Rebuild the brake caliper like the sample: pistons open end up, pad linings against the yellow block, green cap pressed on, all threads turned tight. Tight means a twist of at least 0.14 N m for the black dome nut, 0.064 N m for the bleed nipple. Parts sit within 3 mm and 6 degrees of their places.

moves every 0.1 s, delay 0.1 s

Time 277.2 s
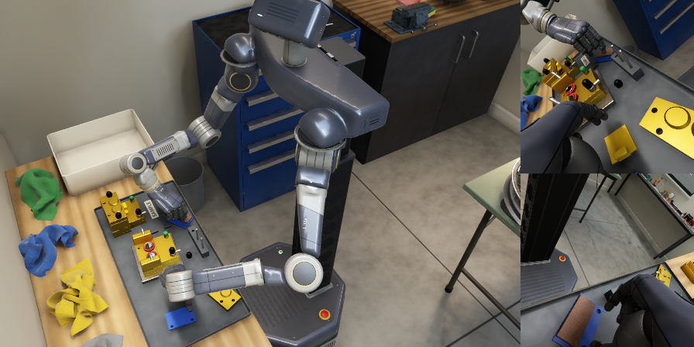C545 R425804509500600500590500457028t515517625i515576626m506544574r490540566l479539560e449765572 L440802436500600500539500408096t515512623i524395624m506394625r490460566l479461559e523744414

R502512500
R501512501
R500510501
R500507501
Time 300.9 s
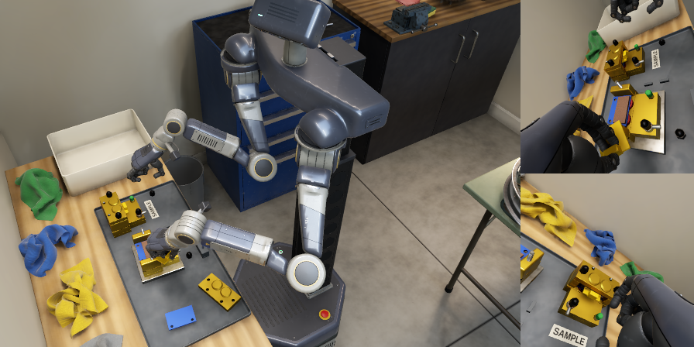C545 R405776523496600504406497466025t516519607i516575608m506543574r490540566l479539560e498760524 L431779452500600500588500452006t515464624i524443626m506442625r490458556l478458551e524741412

R501500500
hold
hold
L498499505500496500500
L495499509499490500500
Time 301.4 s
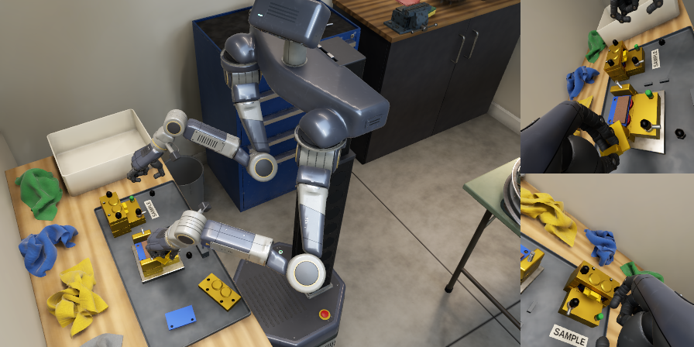C545 R405776523496600504406497466025t516519607i516575608m506543574r490540566l479539560e498760524 L431779452500600500588500452006t515464624i524443626m506442625r490458556l478458551e524741412

L492499515499483500500
L490498521500477500500
L487497526500472501500
L484498528500468501500e466510520
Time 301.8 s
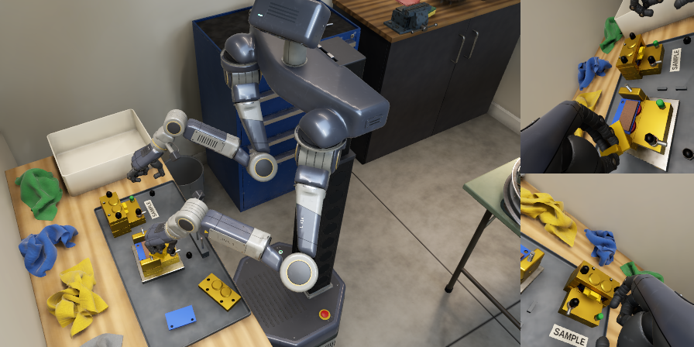C545 R405776523496600504406497466025t516519607i516575608m506543574r490540566l479539560e498760524 L427779458500600500597500474006t515464624i524443626m506442625r490458556l478458551e519744415

L483501528500467500500e460508524
L484505526499468500500e460507528
L488513521499474501500e470508526
L492520515500482501500e483508521
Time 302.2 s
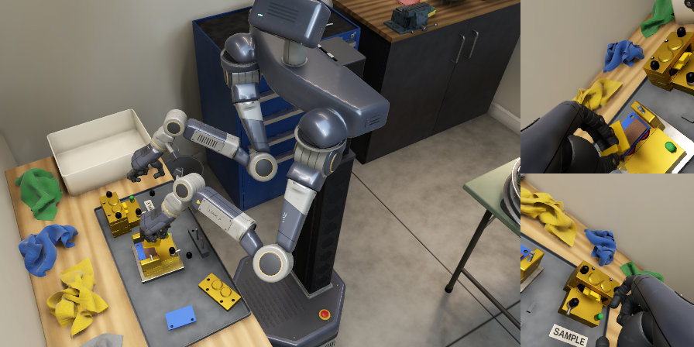C545 R405776523496600504406497466025t516519607i516575608m506543574r490540566l479539560e498760524 L420779469500600500597500523006t515464624i524443626m506442625r490458556l478458551e503748425

L497520508500490500500
L500516503500496500500
L501509501
hold
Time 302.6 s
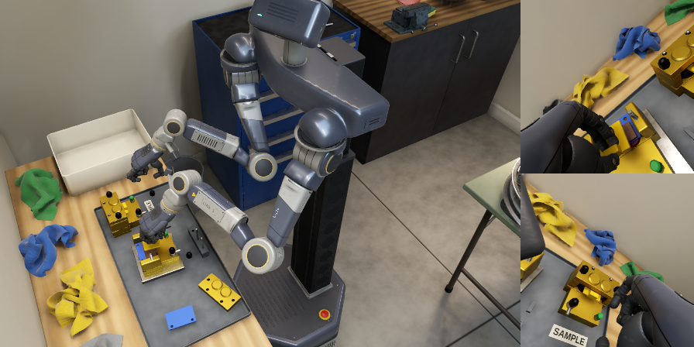C545 R405776523496600504406497466025t516519607i516575608m506543574r490540566l479539560e498760524 L417788474500600499592500540006t515464624i524443626m506442625r490458556l478458551e499751432

hold
hold
L501501500501498502500
L501503500502495504500
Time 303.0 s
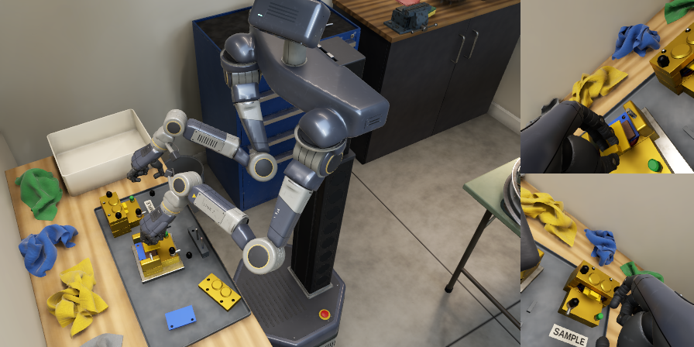C545 R405776523496600504406497466025t516519607i516575608m506543574r490540566l479539560e498760524 L417789473499600500592501540006t515464624i524443626m506442625r490458556l478458551e500752432

L501505500
L501507500500499501500
L501507501
L501506501
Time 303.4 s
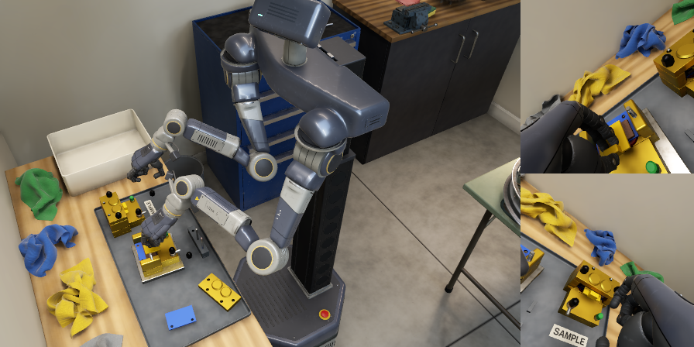C545 R405776523496600504406497466025t516519607i516575608m506543574r490540566l479539560e498760524 L417791473496600501590503544006t515464624i524443626m506442625r490458556l478458551e502754433

hold
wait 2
Lt501494498i499503499m500502499
Lt500499500i500501500m500501500
Lt500502500i500498500m500499500
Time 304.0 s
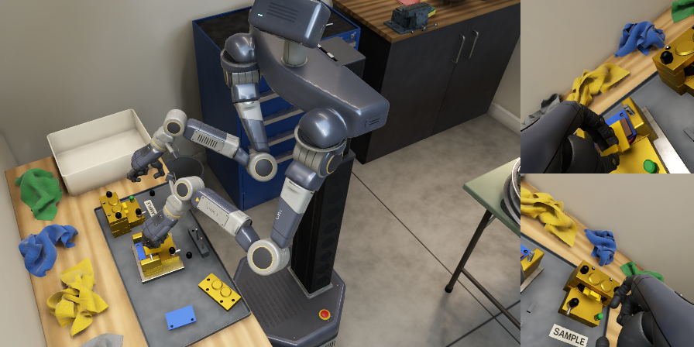C545 R405776523496600504406497466025t516519607i516575608m506543574r490540566l479539560e498760524 L417793473496600501590503544007t515464624i524443626m506442625r490458556l478458551e503754433

Lt500503500i500497500m500497500
Lt500504500i500496500m500496500
Lt500507500i500491500m500492500r500501502l500501501
Lt500515500i500484500m500484501r500502506l501503503
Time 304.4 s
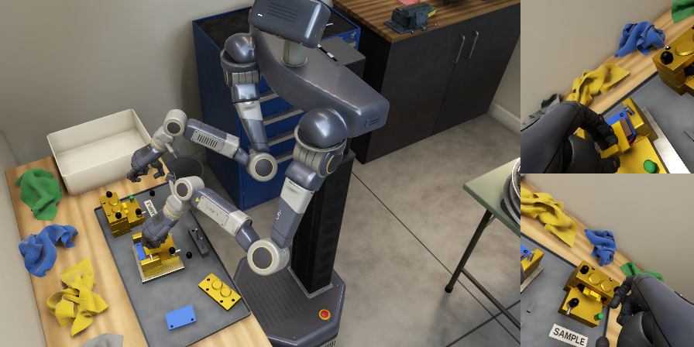C545 R405776523496600504406497466025t516519607i516575608m506543574r490540566l479539560e498760524 L417793473496600501590503544013t514467624i524440626m506439625r490458556l478458551e503754433

Lt501521500i500478500m500478501r500501505l501502505
Lt501522500i500478500m500479500
Lr500500502l500500502
Lr500500502l500500502
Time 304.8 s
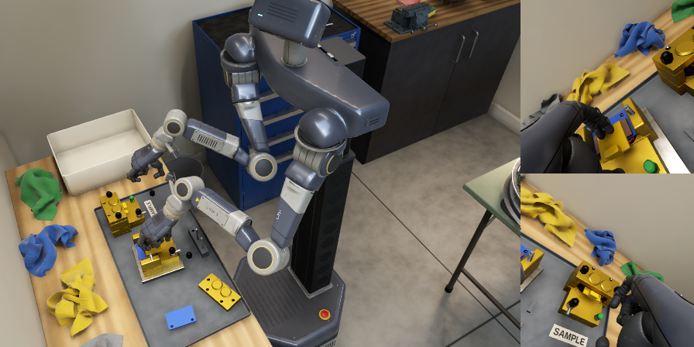C545 R405776523496600504406497466025t516519607i516575608m506543574r490540566l479539560e498760524 L417792473496600501590503544054t515487625i524418626m506418626r490459561l479461555e502754433

hold
Lr500500502
Lr500500502l501500502
L500496501r500500502
L500490501r500500502
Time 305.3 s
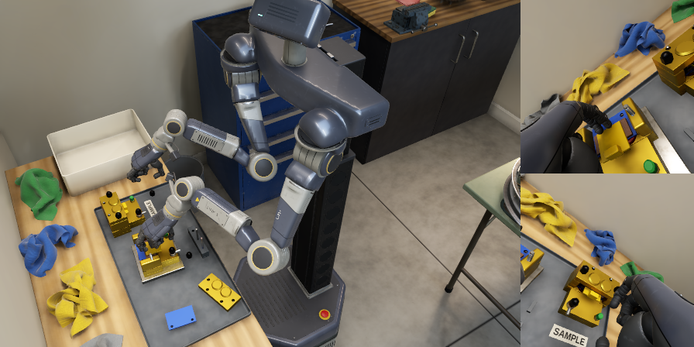C545 R405776523496600504406497466025t516519607i516575608m506543574r490540566l479539560e498760524 L417792473496600501590503544068t515495625i524412626m506412625r490459564l478461557e502754433

L501481499500499500500l500500501e494493495
L503473497500497500500l500500501e491490494
L504472489500491500500
L507478479500484500500
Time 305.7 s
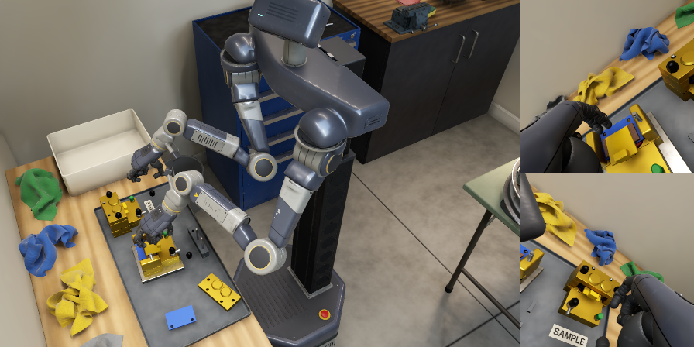C545 R405776523496600504406497466025t516519607i516575608m506543574r490540566l479539560e498760524 L418785473496600501589503546068t515495625i524411626m506412625r490459566l479461559e500752432

L510490469500476499500
L513505460500470499500
L514516456500467499500e508507502
L515519455500465499500e507506502
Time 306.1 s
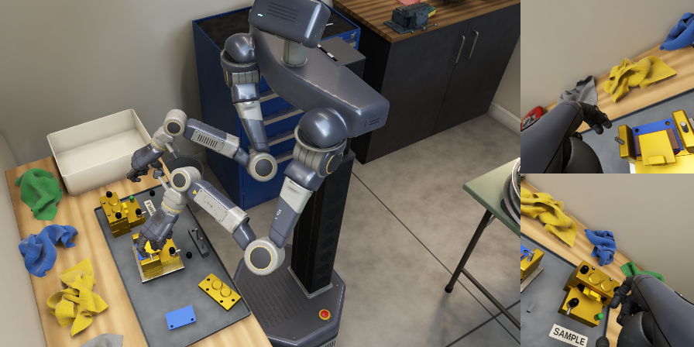C545 R405776523496600504406497466025t516519607i516575608m506543574r490540566l479539560e498760524 L421780459496600500568502574068t515495625i524411626m506412625r490459566l479461559e501753432

L515519454499465499500e505505504
L514519455499466499500e503504504
L514520455500466499500e500503504
L514520456501466499500e498501503
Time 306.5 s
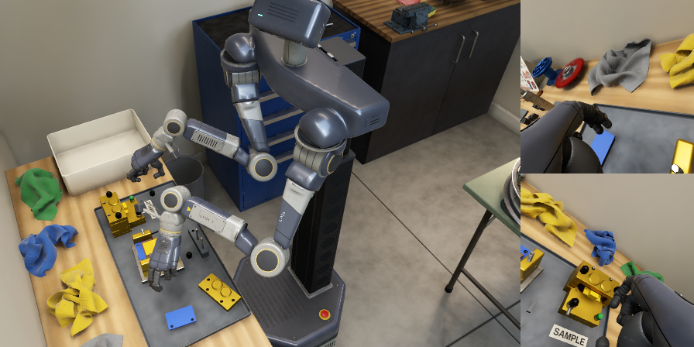C545 R405776523496600504406497466025t516519607i516575608m506543574r490540566l479539560e498760524 L428789438498600499521502598068t515495625i524411626m506412625r490459566l479461559e504755433

L512519461500470499500e496499502
L510519468500476499500e495499502
L508518478500483500500e496499502
L505515488500490500500
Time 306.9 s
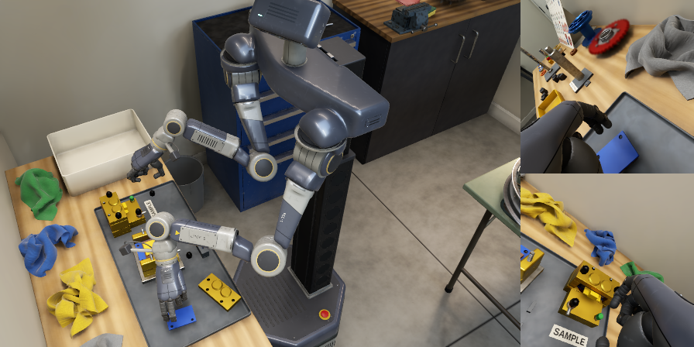C545 R405776523496600504406497466025t516519607i516575608m506543574r490540566l479539560e498760524 L433799421500600500475500597068t515495625i524411626m506412625r490459566l479461559e503756434

L502511495500495500500
hold
hold
hold
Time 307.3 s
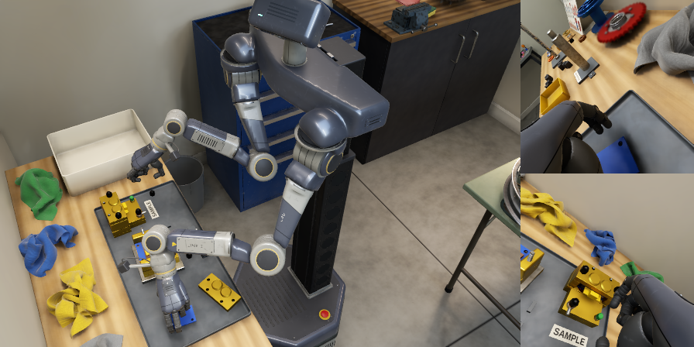C545 R405776523496600504406497466025t516519607i516575608m506543574r490540566l479539560e498760524 L434804417500600500465500594068t515495625i524411626m506412625r490459566l479461559e502756435

hold
R501499508 L501504502499501500500
R501499509499501500500 L502508504
L501506504
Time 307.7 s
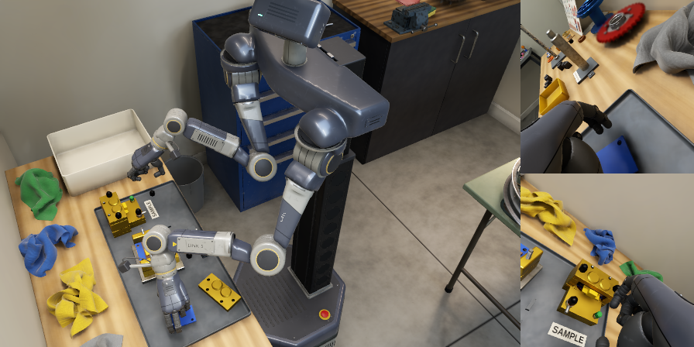C545 R405775525496600504406497466025t516519607i516575608m506543574r490540566l479539560e498760524 L434805417500600499466501594068t515495625i524411626m506412625r490459566l479461559e502756435

hold
hold
L501499500
hold
hold
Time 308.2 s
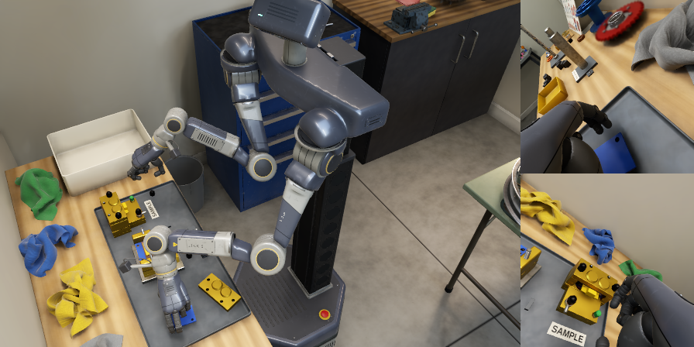C545 R405775525496600503406497467025t516519607i516575608m506543574r490540566l479539560e498760524 L434806418500600499466501594068t515495625i524411626m506412625r490459566l479461559e503756436

hold
R501500502
hold
R501501503500500501500e499507510
R500502504e498512517
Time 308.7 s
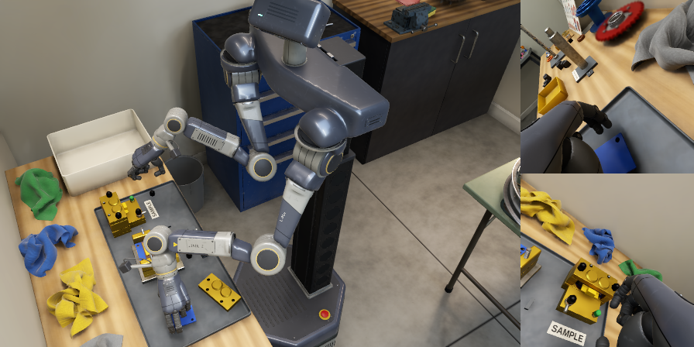C545 R405776525496600503406497467025t516519607i516575608m506543574r490540566l479539560e498760524 L434806418500600499466501594068t515495625i524411626m506412625r490459566l479461559e503756436

R500502505499501501500e498512519
R500503506498501501500e497512522
R500503506e496513526
R500502507499500501500e494513530
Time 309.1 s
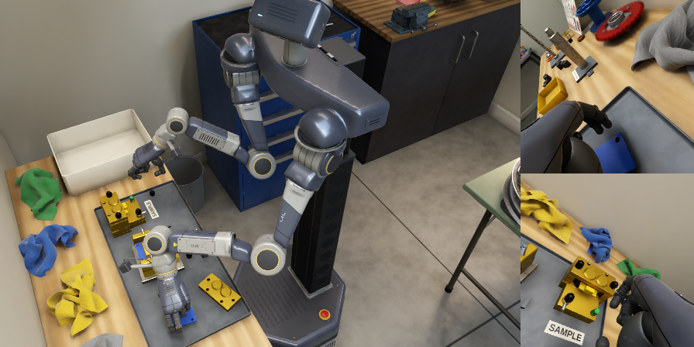C545 R404777527494600502405495468025t516519607i516575608m506543574r490540566l479539560e497766533 L434806418500600499466501594068t515495625i524411626m506412625r490459566l479461559e503757436

R499501508498501501500e493513535
R499501508498501501500e491512538
R499500508498500501500e489511541
R499499509e487509543
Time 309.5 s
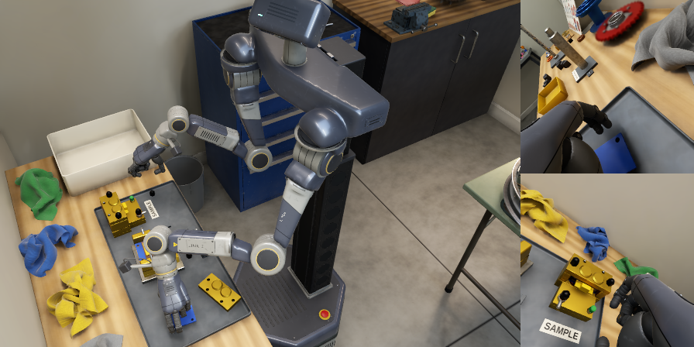C545 R403778530493600500405493469025t516519607i516575608m506543574r490540566l479539560e494771549 L434806418500600499466501594068t515495625i524411626m506412625r490459566l479461559e503756436

R499498509498499500500e485505545
R500497508e483502546
R500495508499500500500e481499546
R499494508499500500500e478495547
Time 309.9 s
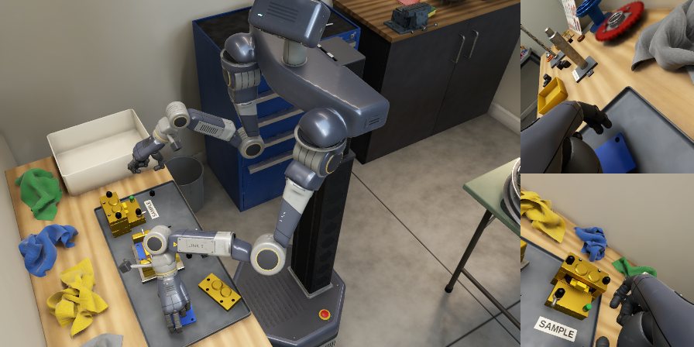C545 R403776534492600498406492468025t516519607i516575608m506543574r490540566l479539560e488774568 L434806418500600499466501594068t515495625i524411626m506412625r490459566l479461559e503756436

R499493508499499499500e477491546
R500492507499499499500e476488543
R500491506e475485540
R501491505500500499500e474482537
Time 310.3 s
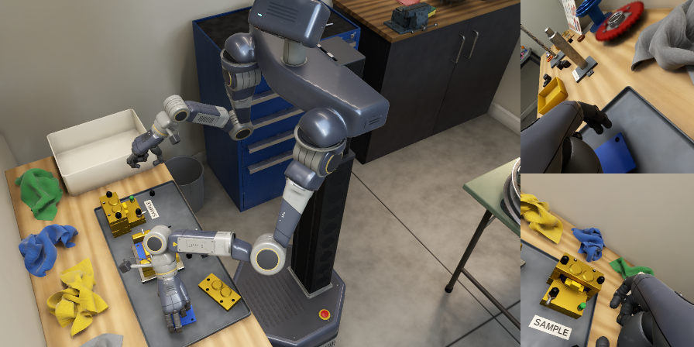C545 R402773537493600497406493468025t516519607i516575608m506543574r490540566l479539560e478770588 L434806418500600499466501594068t515495625i524411626m506412625r490459566l479461559e503756436

R501490504500499498500e474479533
R501490504500499498500e475478529
R501490504501500498500e477478526
R502491504e479478521
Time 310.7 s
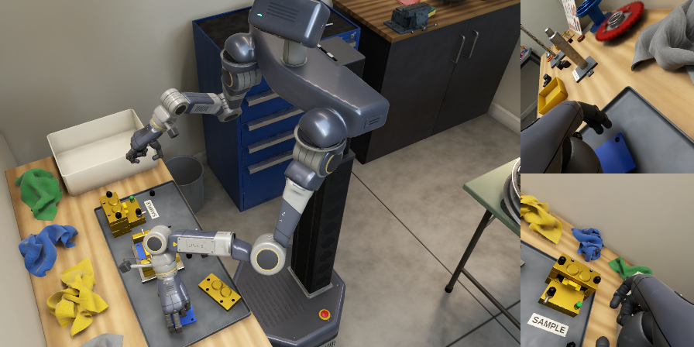C545 R402769539496600497406495467025t516519607i516575608m506543574r490540566l479539560e467761604 L434806418500600499466501594068t515495625i524411626m506412625r490459566l479461559e503756436

R502492503501501499500e481479519
R502492502e482480515
R502493502501500499500e485482512
R502494501501500499500e488486508
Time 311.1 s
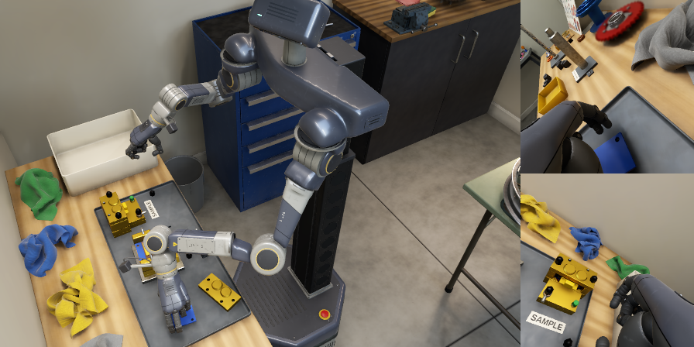C545 R402766540497600499405497468025t516519607i516575608m506543574r490540566l479539560e459752612 L434806418500600499466501594068t515495625i524411626m506412625r490459566l479461559e503757436

R502495501e491489505
R502497501500500499500e494492504
R501498501e496495502
hold
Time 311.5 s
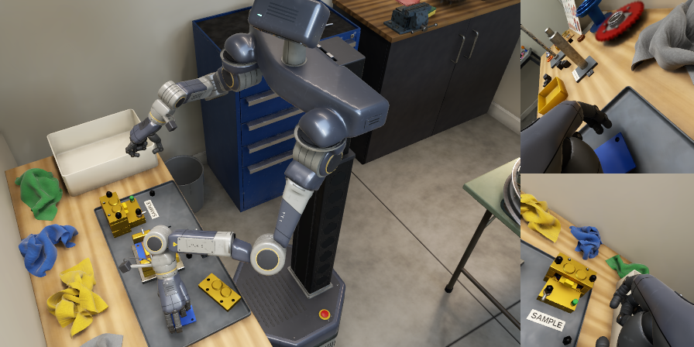C545 R403764541499600499405499468025t516519607i516575608m506543574r490540566l479539560e455747616 L434806418500600499466501594068t515495625i524411626m506412625r490459566l479461559e503757436

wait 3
R502499499
hold
hold
L501500500
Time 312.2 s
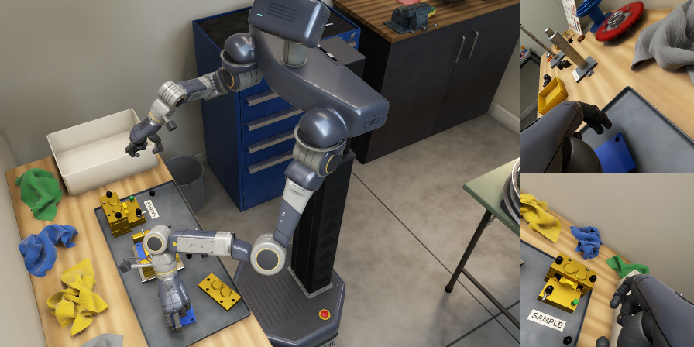C545 R403764541499600499405499468025t516519607i516575608m506543574r490540566l479539560e455746616 L434806418500600499466501594068t515495625i524411626m506412625r490459566l479461559e503756436

L501505500501500500500
L502510500
L502510500
L501507500
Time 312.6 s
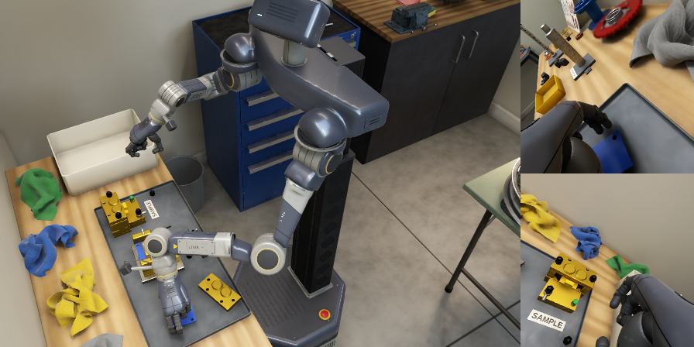C545 R403764541499600499405499468025t516519607i516575608m506543574r490540566l479539560e455746616 L434809418500600500466500594068t515495625i524411626m506412625r490459566l479461559e503757436

L501503500
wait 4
L501500499
hold
hold
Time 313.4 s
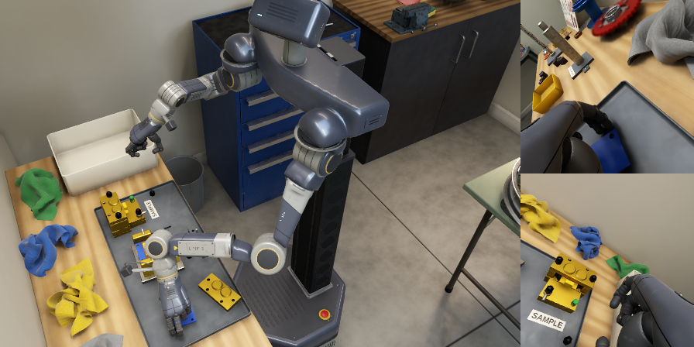C545 R403764541499600499405499468025t516519607i516575608m506543574r490540566l479539560e455746616 L434811418500600500466500594068t515495625i524411626m506412625r490459566l479461559e503757437

hold
Lt500496500i500504500m500505500
hold
Lm500505500
Lt500496500i500504500m500505500
Li500504500m500505500
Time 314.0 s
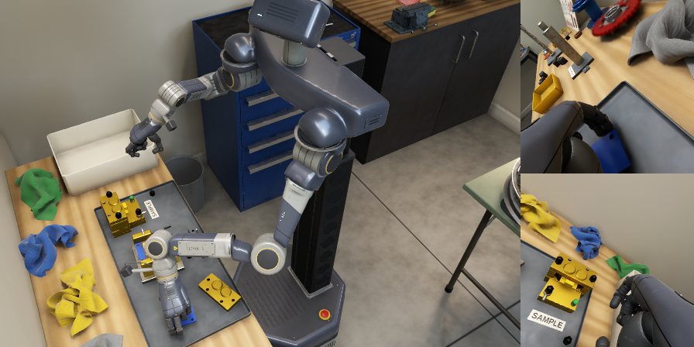C545 R403764541499600499405499468025t516519607i516575608m506543574r490540566l479539560e455746616 L434811418500600500466500594061t515492625i524415626m506416625r490459566l479461559e503757437

Lt500496500i500504500m500505500
Lt500496500i500505500m501505500
Lt500496500i500505500m501505500
Lt500501500i500505500m500499500
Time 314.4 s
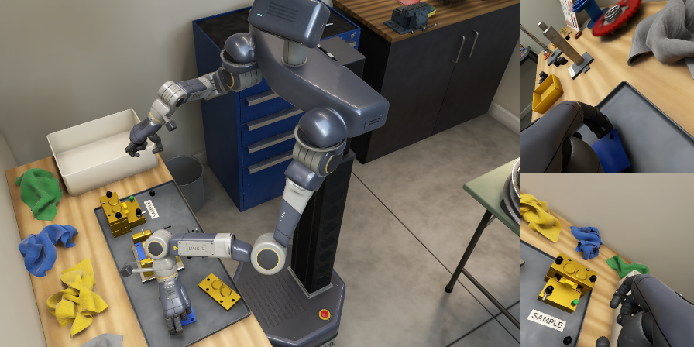C545 R403764541499600499405499468025t516519607i516575608m506543574r490540566l479539560e455746616 L434810418500600500466500594053t515488625i524419626m506421625r490459566l479461559e503757437

Li500506500m500499500
Lt500494499i499503499m500504499
Lt501479497i499509498m500511497r500500498l500499498
Lt502466493i498514497m499516496r500500497l501500497
